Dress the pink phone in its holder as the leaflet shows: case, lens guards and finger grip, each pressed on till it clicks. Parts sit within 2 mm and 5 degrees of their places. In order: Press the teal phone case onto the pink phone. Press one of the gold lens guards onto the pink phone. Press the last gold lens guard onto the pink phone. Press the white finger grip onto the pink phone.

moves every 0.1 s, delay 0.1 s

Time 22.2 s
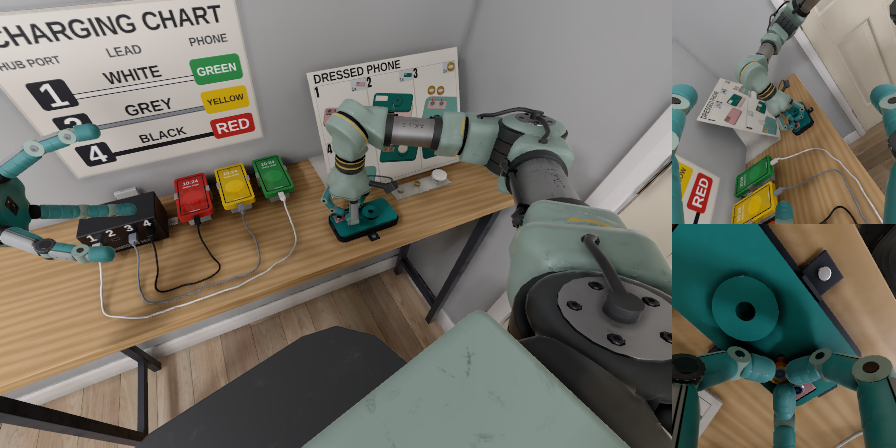C549 R507633371500600501427501431012t500484632i510505632m488507632e574571349 L428569318592519534532514406142t500582647i571459647m429459647e388603247

R500504499t500513492
R501499499i482491486
R501496499
R501495499
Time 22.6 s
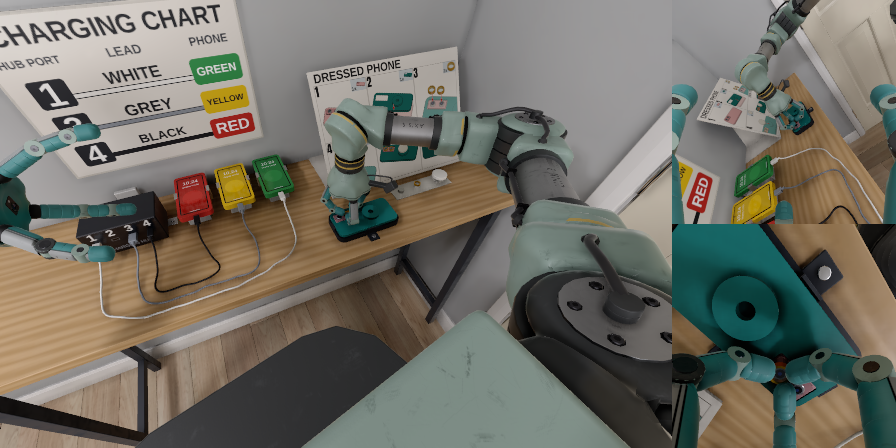C549 R507633371500600500428500431012t500484632i510505632m488507632e574570349 L428569318592519534532513406142t500582647i571459647m429459647e388603246

R500495498
hold
hold
hold
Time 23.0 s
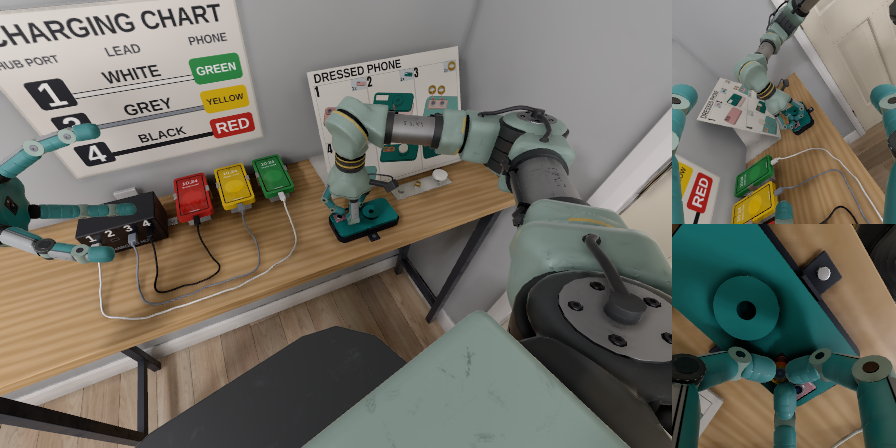C549 R508632370500600500428500431011t500484632i510505633m488508632e575570349 L428569318592519534532514406142t500582647i571459647m429459647e388603246

hold
R500500499t500510494i486492489m513492490
Rt500503498i495497497m505497497
R500495499t500499500i501500500m499500500
R501487499501500500500t500498500i502501500m498501500
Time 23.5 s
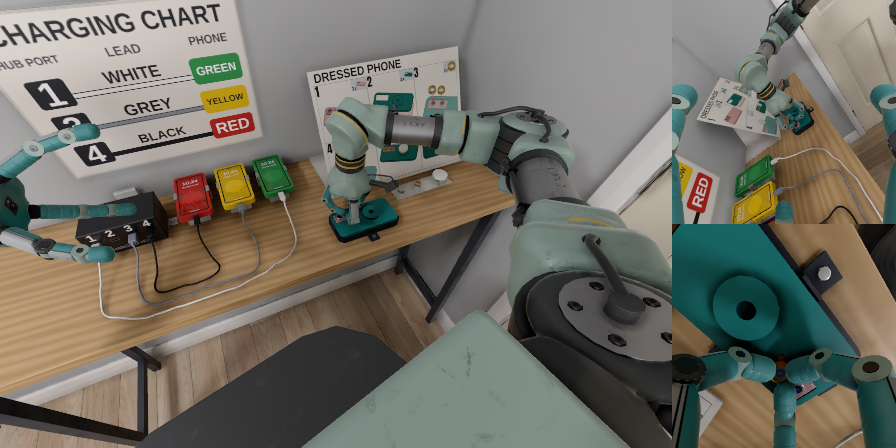C549 R508633370500600500428500431011t500484633i510505633m488508633e575570348 L428569318592519534532514406142t500582647i571459647m429459647e388603246

R507479502506498502500t500496500i503502500m497502500
R514475506511495503500t500494500i509506500m494504500
R522477511515493503500t500496500m495503500
R527482514517491502500i506504500
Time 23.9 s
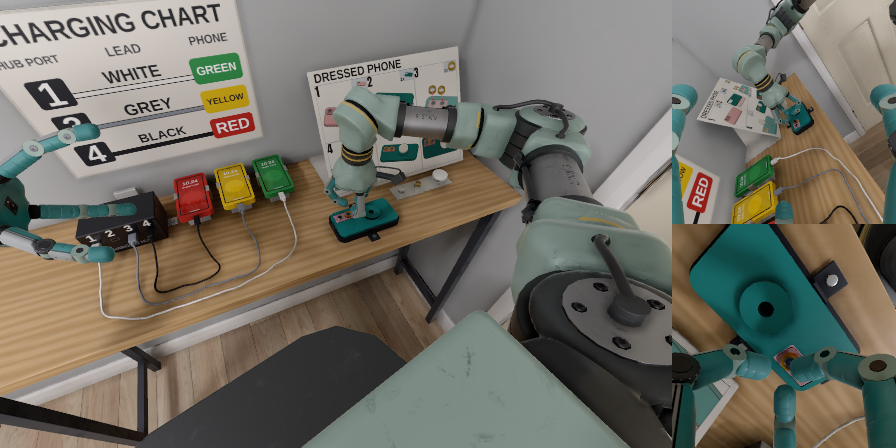C549 R512625373497599511431506428024t500478633i516509633m484510632e582566346 L428569318592519534532514406142t500582647i571459647m429459647e389603246

R531487517518489500500
R535491520516487498500m499500500
R540494524513485495500
R544496527509483492500
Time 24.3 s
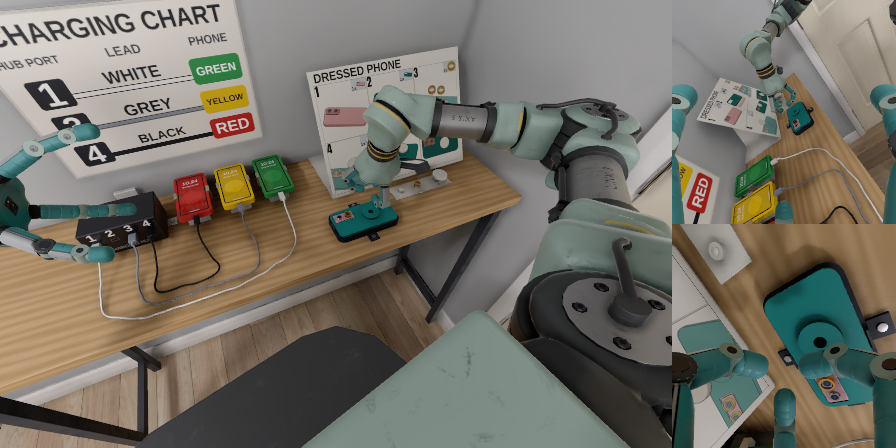C549 R522621380495596529441521422027t500478633i519510633m482511633e591564342 L428569318592519534532514406142t500582647i571459647m429459647e388603246

R547499529504483491500
R547502530499483490500
R544505529493484492500
R538508526488486493500
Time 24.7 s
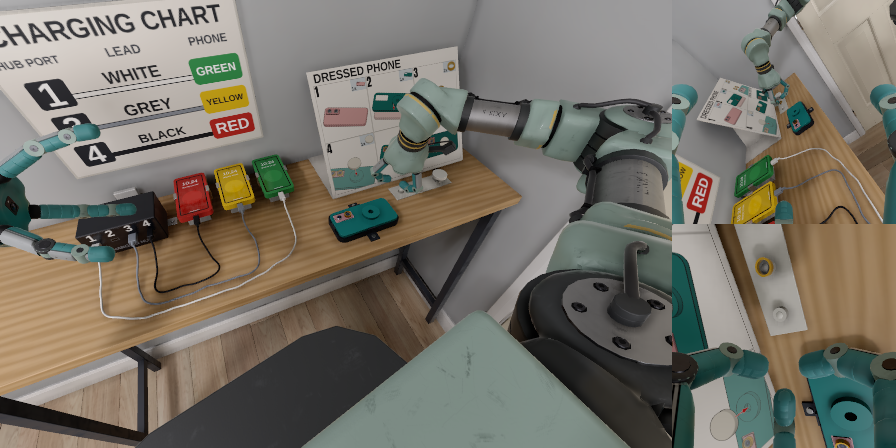C549 R541622393499595530465528411027t500478633i519510633m482511633e600561335 L428569318592519534532514406142t500582647i571459647m429459647e388603246

R533511522484488496500
R527514519482490497500
R522519515483493499500
R516522511486495500500
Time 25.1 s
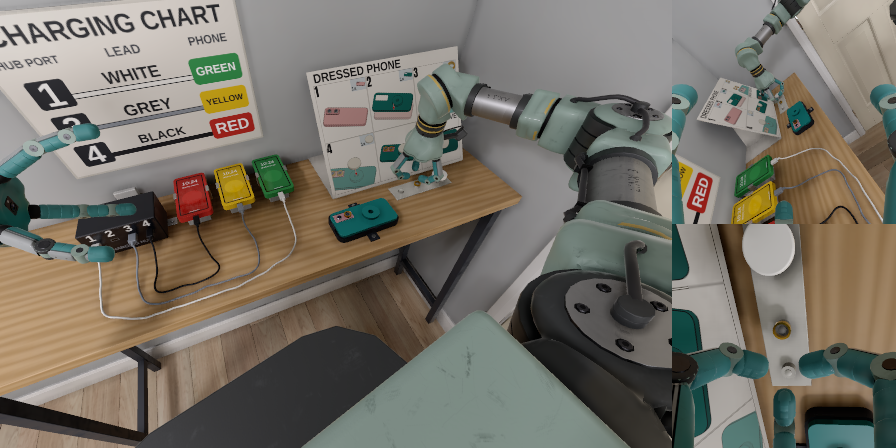C549 R552627399500599511477511403027t500478633i519511633m482511633e597561337 L428569318592519534532514406142t500582647i571459647m429459647e388603246

R510521505491497500500
R505516502
R502508499
hold
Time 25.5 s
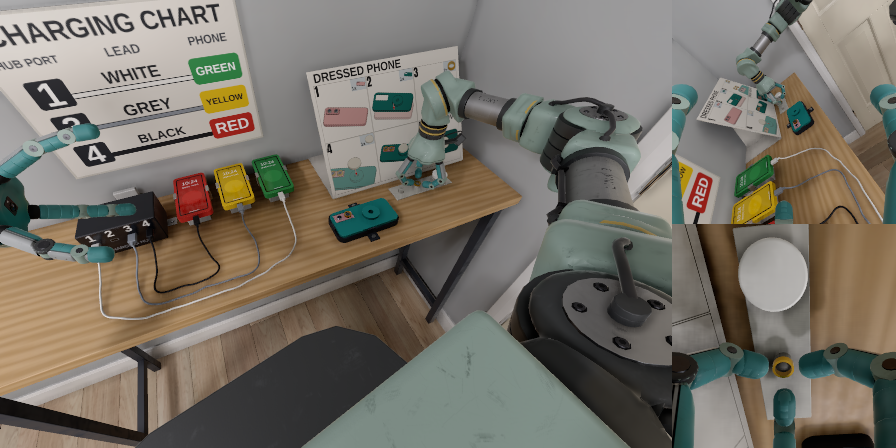C549 R555635401500600500481500402027t500478633i519511633m482511633e591564341 L428569318592519534532514406142t500582647i571459647m429459647e388603246

R500499498
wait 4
R499498498
hold
hold
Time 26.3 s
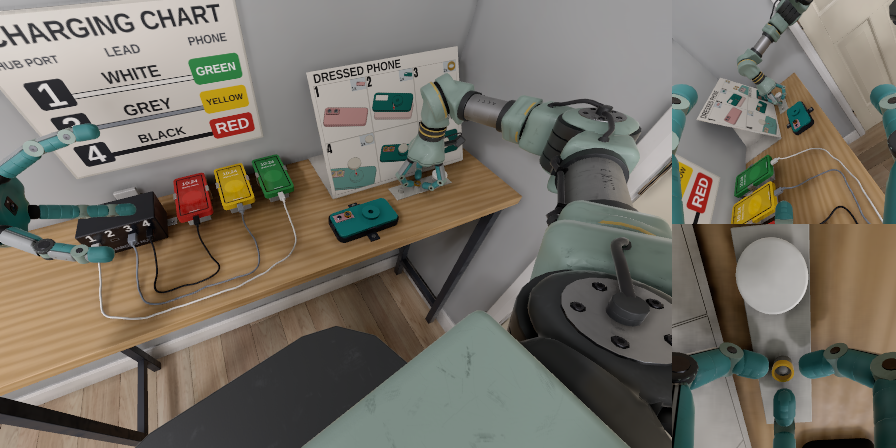C549 R555635401500600501481501402027t500478633i519511633m482511633e591565341 L428569318592519534532514406142t500582647i571459647m429459647e388603246

hold
Rt500505500i495498500m504497500
R500499499
Rt500505500i495498500m504497500
Rt500504500i495497500m504497500
Rt500504500i495497500m504498500
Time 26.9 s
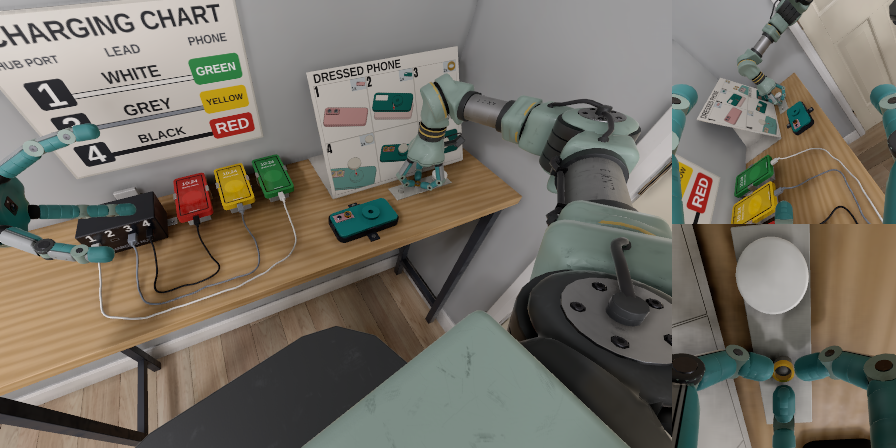C549 R555636402500600501481501402018t500483632i515509633m485508633e591565341 L428569318592519534532514406142t500582647i571459647m429459647e388603246

R500498498t500504500i495497500m505498500
Rt500499500i500499499m505498500
Rt500501499i498498498m502499499
R500498499t500503497i494496495m505497496
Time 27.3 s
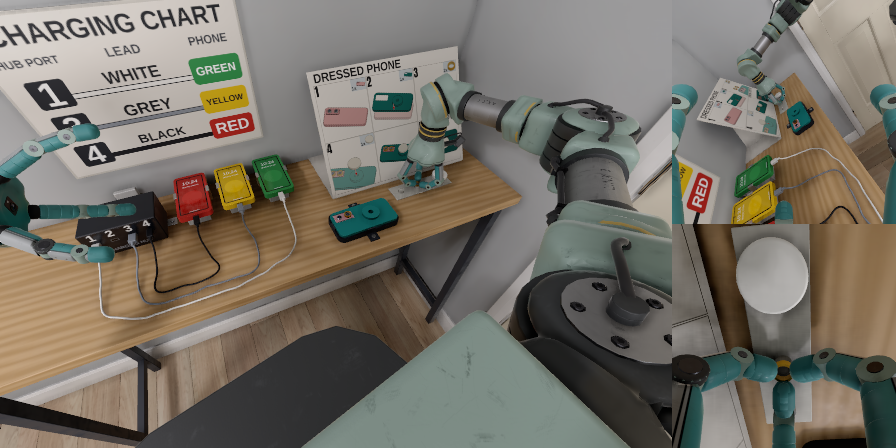C549 R555635402500600501481501402012t500485633i512507633m489506633e591565341 L428569318592519534532514406142t500582647i571459647m429459647e388603246

R500496499i494497496m503498496
R499490498t500504497
R497484496502500500500t500505497i493497495m504497496
R491476492508500500500i493496495m505497496
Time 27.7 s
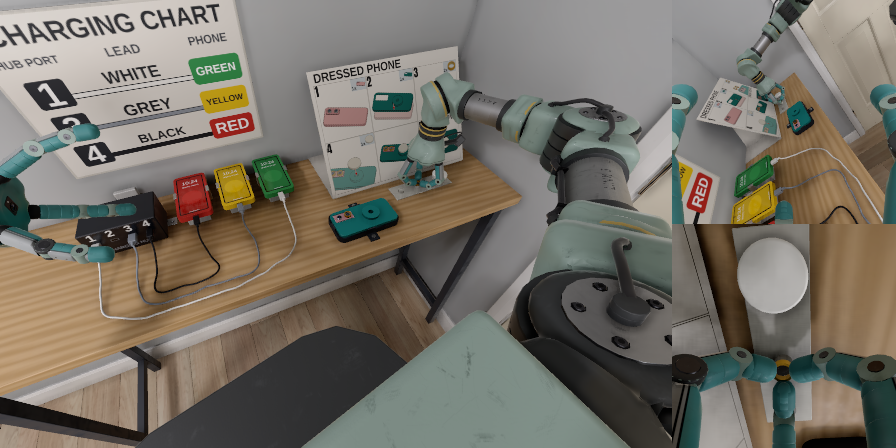C549 R555635401500600500481500402012t500485632i512507633m489506632e591564341 L428569318592519534532513406142t500582647i571459647m429459647e388603246

R482472486514500499500
R474474480518500499500
R466479475519500500500
R458484471518500503500
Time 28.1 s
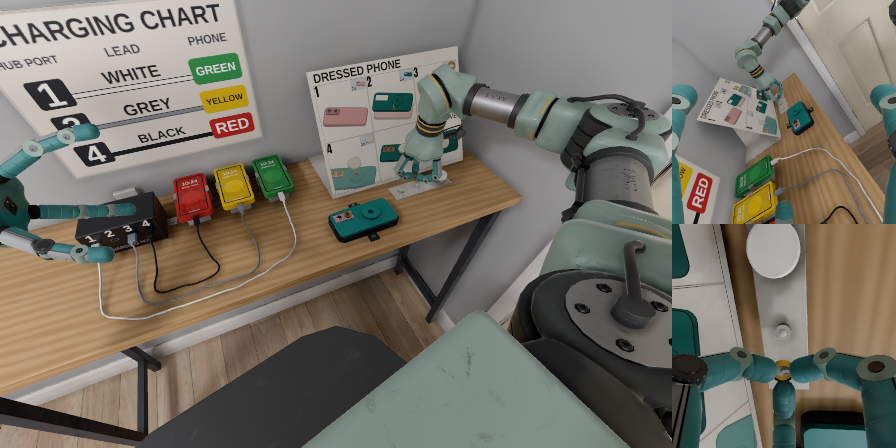C549 R550626398501599515481515403012t500485632i512507633m489506632e597561337 L428569318592519534532514406142t500582647i571459647m429459647e388603246

R452487468515500504500
R449491466508499504500e488502509
R448494466502499504500e477503516
R448497467495499504500e468501521
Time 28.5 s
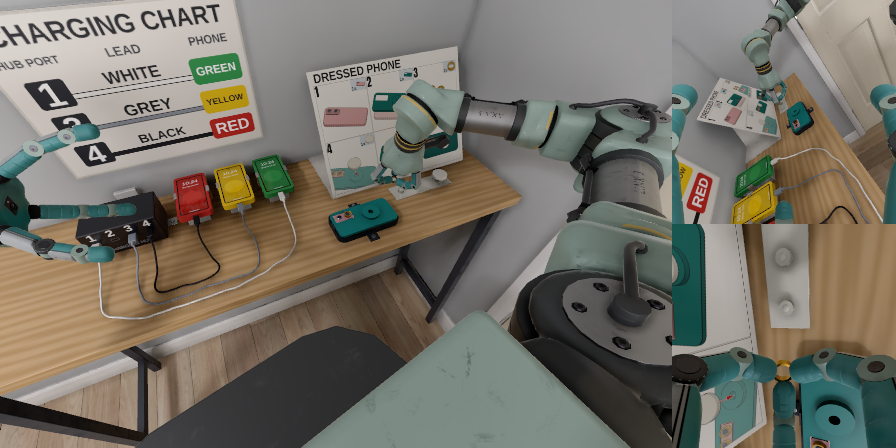C549 R531621386497594534480533408012t500485632i512507633m489506632e596562338 L428569318592519534532514406142t500582647i571459647m429459647e388603246

R448500467490500503500e462505523
R452502470485500500500
R457504473482500498500
R465507479481499496500
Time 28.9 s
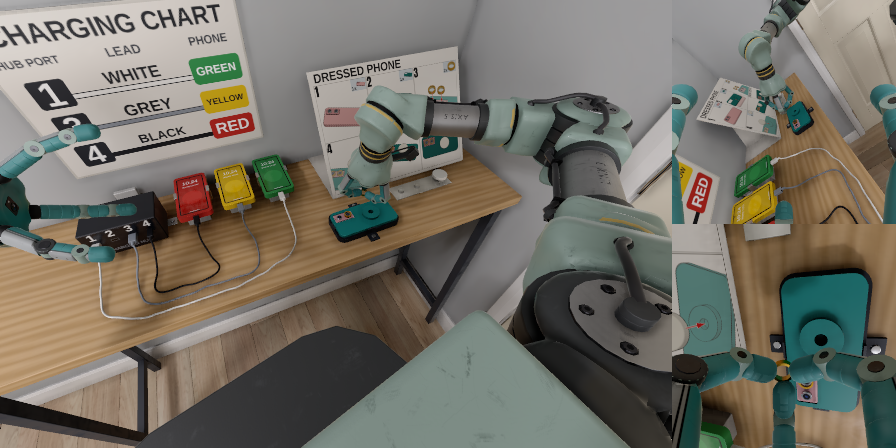C549 R514622376494597524479523405012t500485632i512507633m489506632e586563344 L428569318592519534532514406142t500582647i571459647m429459647e388603246

R473509484484500496500
R482509489488500497500m505496496
R490508493492500498500
R496504496
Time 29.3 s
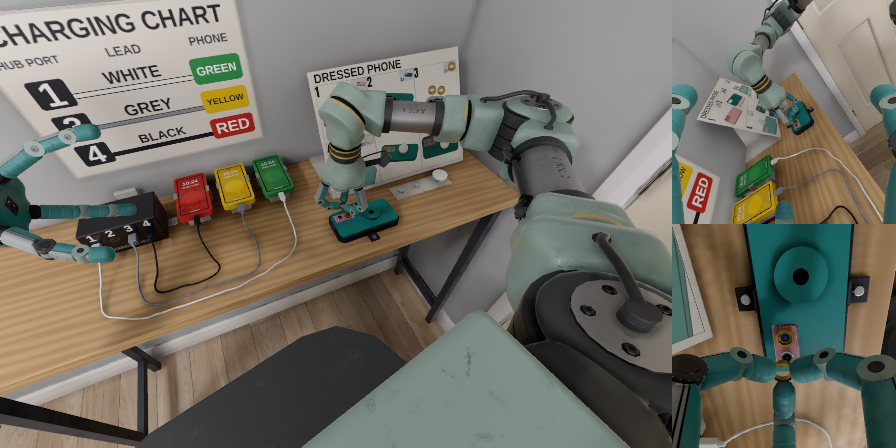C549 R504625369499600504480503402012t500485632i512507633m489506632e573565350 L428569318592519534532514406142t500582647i571459647m429459647e389603246

R499501498
hold
hold
R500504499t500508495i489494493m508494494
R500509499t500510494i487493490m510492492
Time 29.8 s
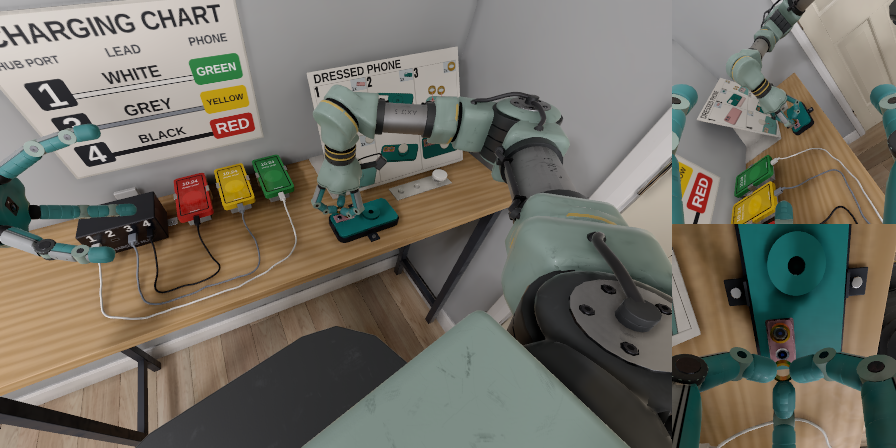C549 R503627368500600500481500402012t500485632i512507633m489506632e571566350 L428569318592519534532514406142t500582647i571459647m429459647e388603246

R500511499
R500510499i487492490
R500508499
R500507499
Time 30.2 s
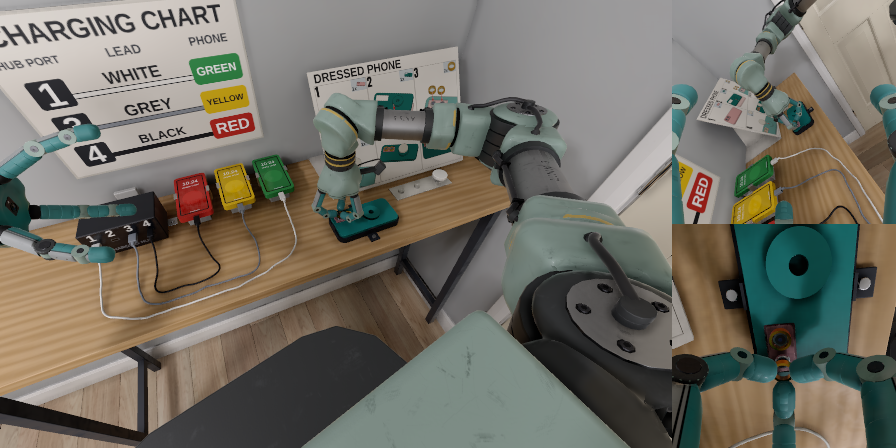C549 R503631368500600500481500402012t500485633i512507633m489506632e571568350 L428569318592519534532514406142t500582647i571459647m429459647e389603246

R500507498
R500508498
R500509498t500510493i486492489m511491491
R501511498t500512492i484491488m513490489
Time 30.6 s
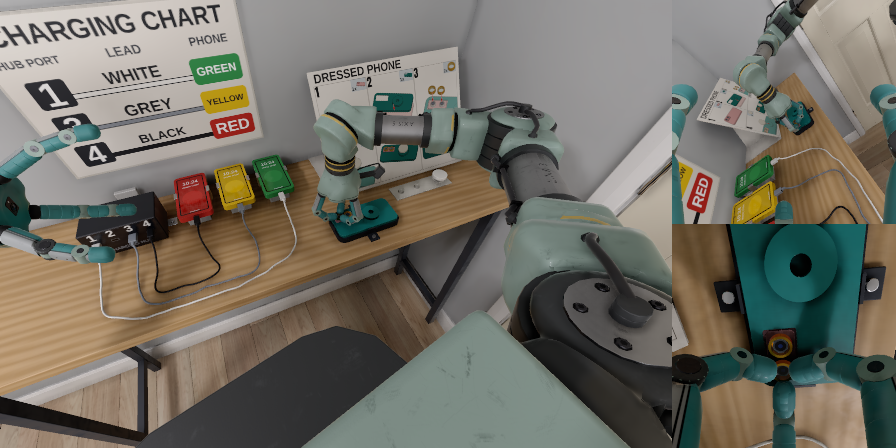C549 R502633369500600501480500402012t500485633i512507633m489506632e571569350 L428569318592519534532514406142t500582647i571459647m429459647e388603246

Rt500513491i483491487m514490488
R501509499i482490486m516491487
R501504499
R501499498
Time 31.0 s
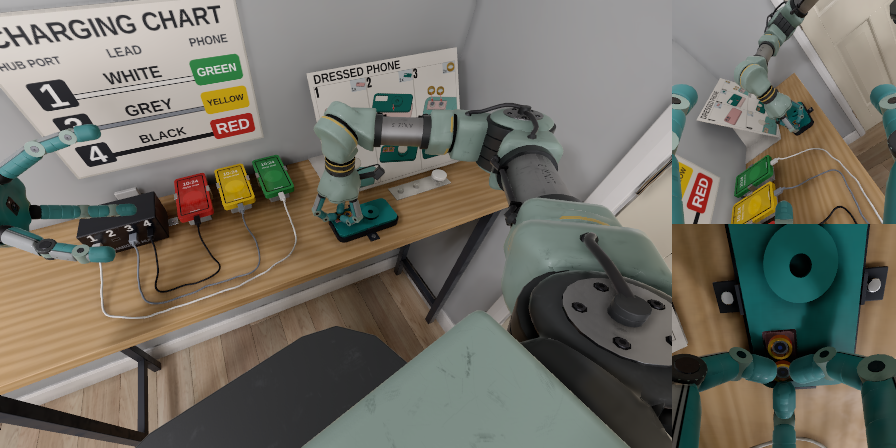C549 R502633369499600501480501402012t500485632i512507632m489507632e570569351 L428569318592519534532514406142t500582647i571459647m429459647e388603247

R501497498
R501495498
hold
Rt500510494i485492490m511492491
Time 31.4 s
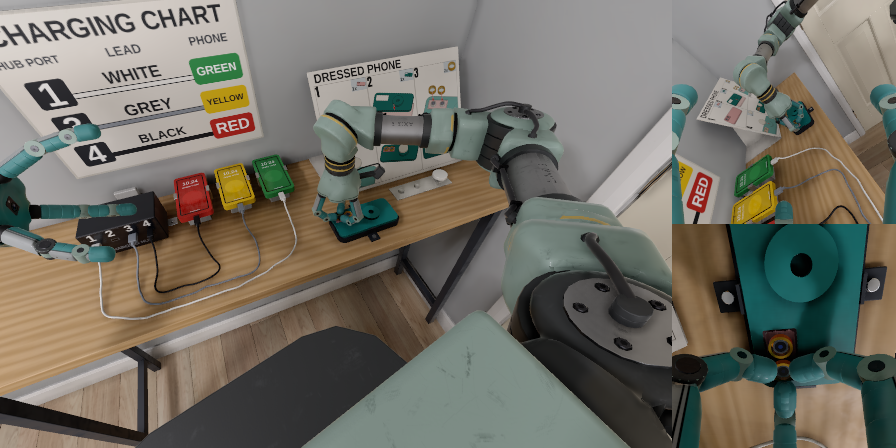C549 R503633368500600500481500402011t500485632i513506633m490507632e571569350 L428569318592519534532513406142t500582647i571459647m429459647e389603246

Rt500509494i486493490m511493491
hold
hold
R500500499t500505497i492496495m506496495
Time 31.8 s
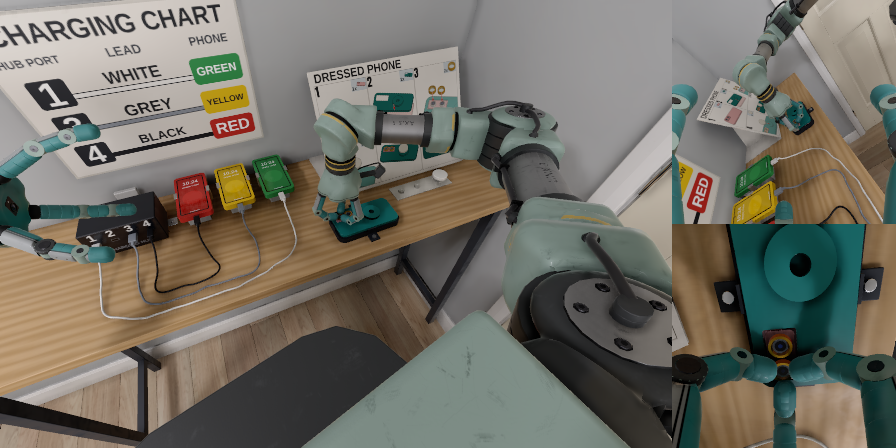C549 R503632368500600500481500402011t500485632i512506633m490507633e571568350 L428569318592519534532514406142t500582647i571459647m429459647e389603246

Rt500501500i499500500m501500500
R500494499t500498500i501501500m499501500
R502486500502500500500t500497500i503502500m497502500
R512478505507501502500t500495500i504502500m496502500
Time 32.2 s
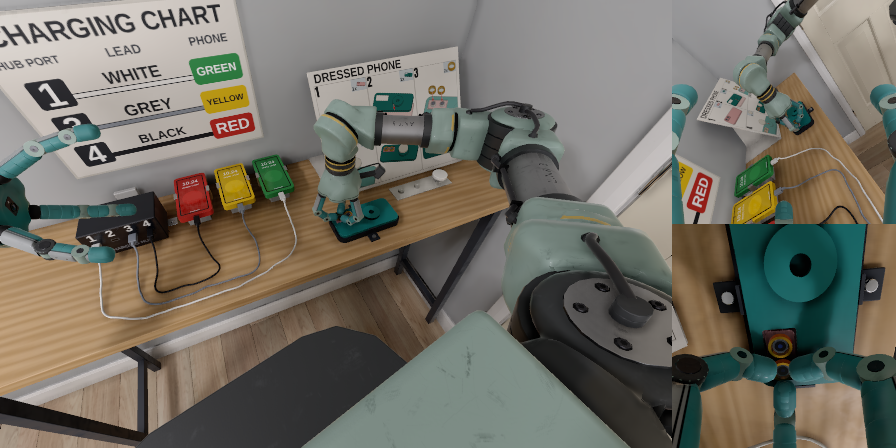C549 R503632368500600500481500402012t500484633i512506633m490507633e571568350 L428569318592519534532514406142t500582647i571459647m429459647e389603246

R524476510512502504500t500489500i510506500m489506500
R537477517517504505500t500485500i514508500m485508500
R545482522519505504500t500488501
R551487526518506502500
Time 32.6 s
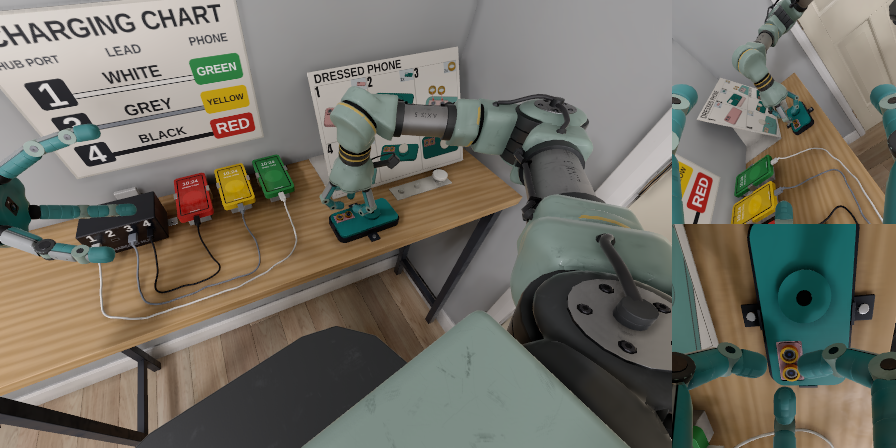C549 R512624374496599516477515404038t500471633i523513633m478513633e585564345 L428569318592519534532514406142t500582647i571459647m429459647e389603246

R553491529515506501500t500498500m496502500
R554494530511507500500t500500499
R554497530506507498500
R555498531502507498500
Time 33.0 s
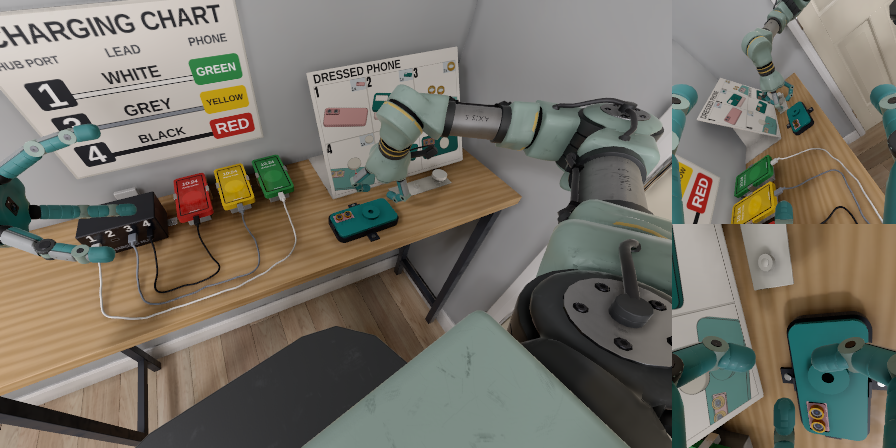C549 R531621385496594534469531410048t500468633i528515633m473516633e599561336 L428569318592519534532514406142t500582647i571459647m429459647e388603246

R555500531499507498500
R555503531494507498500
R554506531489506499500
R550509530484505500500
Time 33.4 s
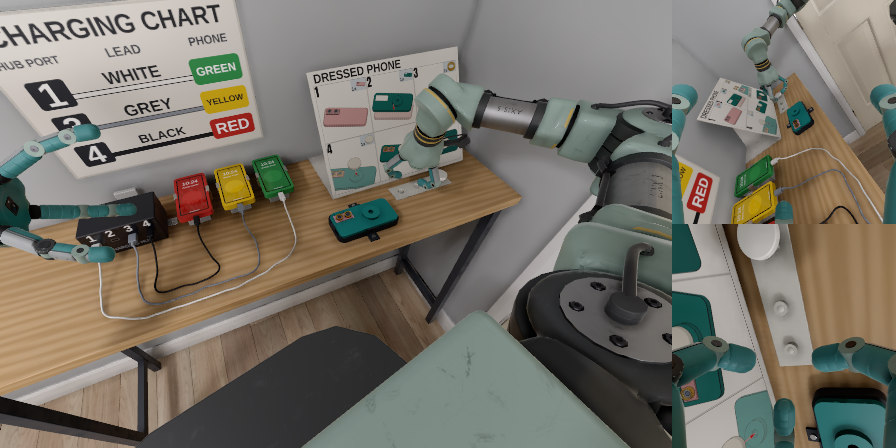C549 R552622397502595530462528412048t500468633i528516633m472516633e603560333 L428569318592519534532514406142t500582647i571459647m429459647e388603246

R545512528482505501500
R536517522482504502500
R528521516484503502500
R517520508490501501500
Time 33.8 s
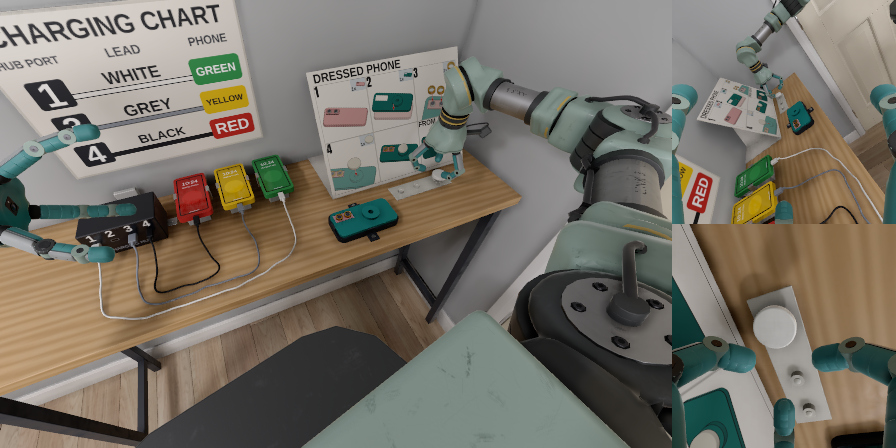C549 R568628407501600507457507410048t500468633i528516633m472516633e595563339 L427569318592519534532514406142t500582647i571459647m429459647e388603246

R509516503495500500500
R503509499
hold
hold
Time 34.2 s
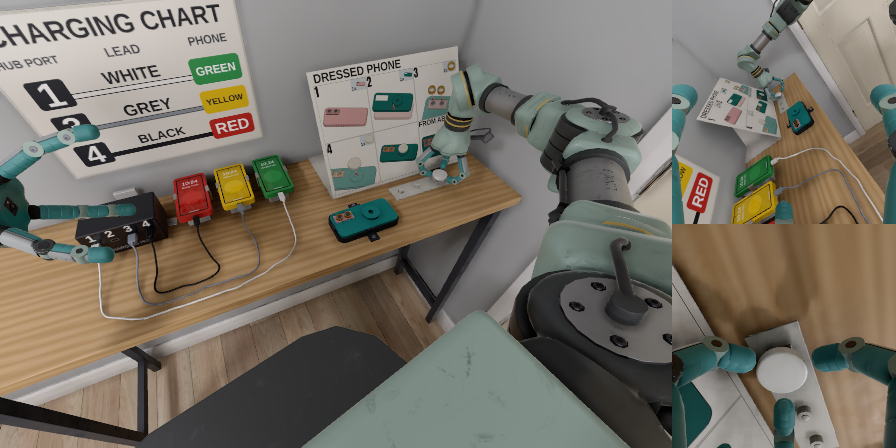C549 R571634408500600500456500410048t500468633i528516633m472516633e591565341 L428569318592519534532514406142t500582647i571459647m429459647e388603246

R500498499
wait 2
Rt500504500i496499500m503498500
R499498499t500505500i496498500m504497500
Rt500504500m504497500
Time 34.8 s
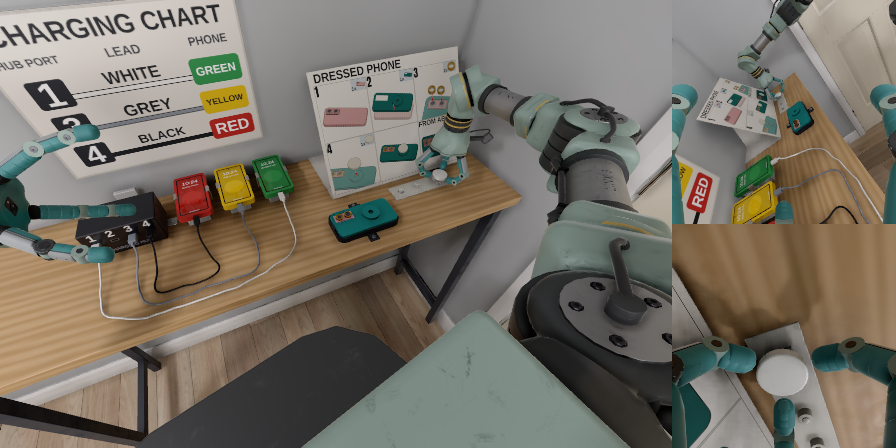C549 R571634408500600500456500410046t500470633i527515633m473516633e591565341 L428569318592519534532514406142t500582647i571459647m429459647e388603246

Rt500503500i495497500m504497500
Rt500506500i495497500m505498500
Ri495497500m505498500
Rt500501499i497498498m503499499
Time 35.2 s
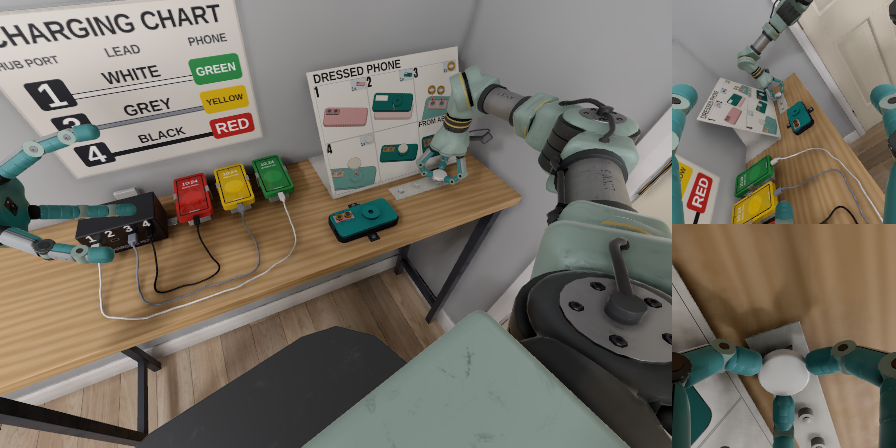C549 R571634409500600500456500410036t500474633i523513634m478513633e591565341 L428569318592519534532514406142t500582647i571459647m429459647e388603246

R500499498t500504497i491495494m508495495
R500498498t500508494i486492490m512492491
R500496498t500510495i486492491m514492491
R500490498t500510495m513493492
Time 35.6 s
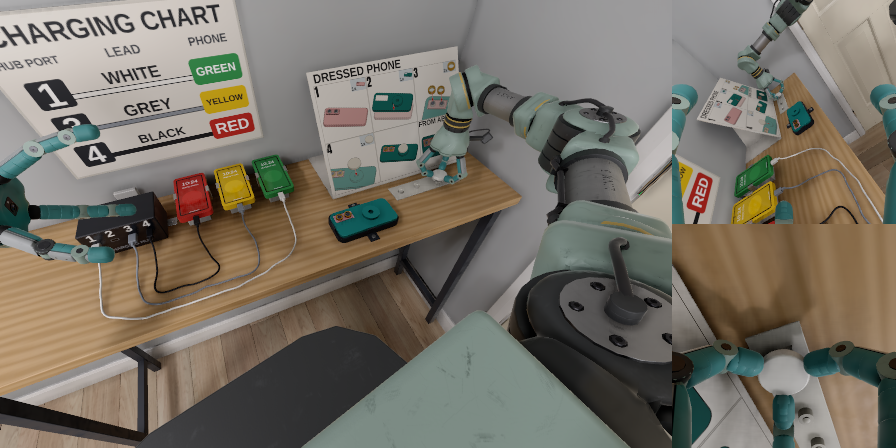C549 R571634409500600500456500410034t500474632i521512632m478512632e591565341 L428569318592519534532514406142t500582647i571459647m429459647e388603246

R499484498501500500500
R494474494505500499500t500506496i491495495m509496495
R488468489511500498500
R480468482516500498500
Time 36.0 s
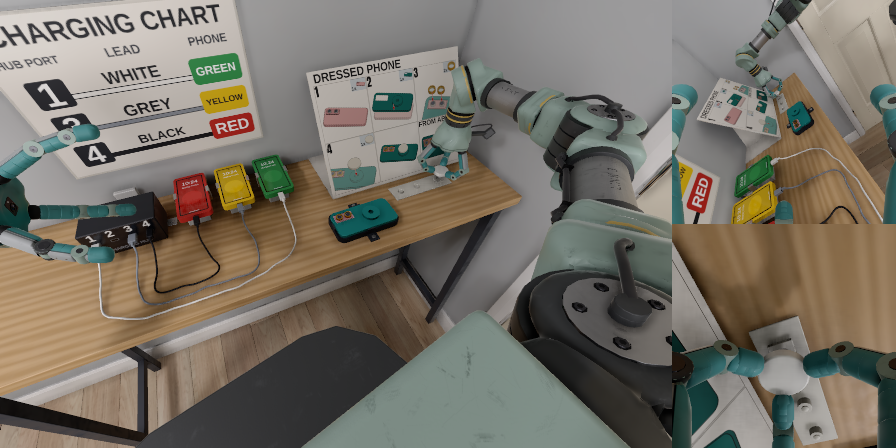C549 R571630408501600502456502410034t500475632i522512632m479512632e593563340 L428569318592519534532514406142t500582647i571459647m429459647e388603246

R472473476519500498500
R463479469520500499500
R455482464518500501500
R450486462512500502500t500507497i491494495e505496497
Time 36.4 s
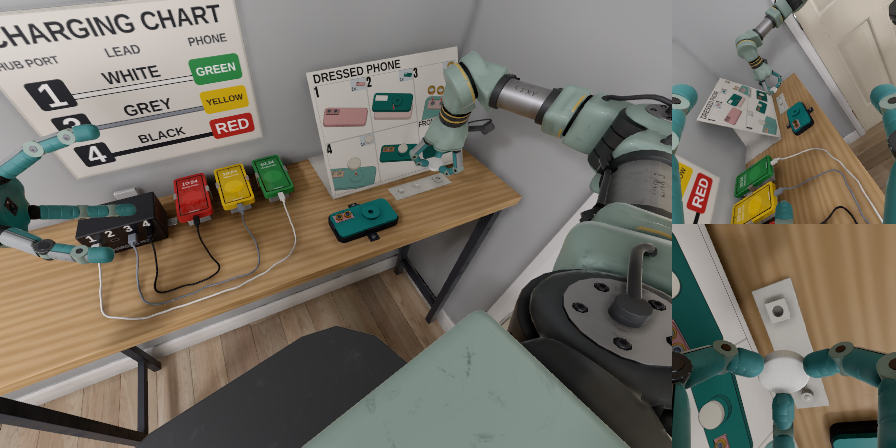C549 R559619400504596528457527414034t500474632i521513632m479512632e606559331 L427569318592519534532514406142t500582647i571459647m429459647e388603246

R448491461505499503500i490494495m510495495
R448495461498499504500t500508496i489493494m511495494
R449499461491499504500t500509495i488492493m512494492
R452502465485500503500t500510495m513493492
